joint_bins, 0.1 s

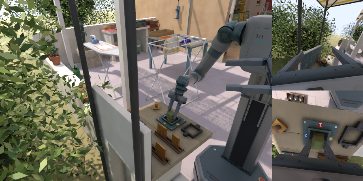R joints -15 29 -1 127 -158 89 18, 413 -361 834, 34 -1 -94, 2 100 -1, 47. L joints 35 17 -13 134 -118 72 17, 567 20 1322, 50 -86 -12, -81 -51 30, 128. Torso joints 861. Camera 1176 265 1583, -52 -70 -49, -79 61 -4

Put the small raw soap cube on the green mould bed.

128 128 128 128 129 128 127 139 128 128 128 128 128 128 128 255 128
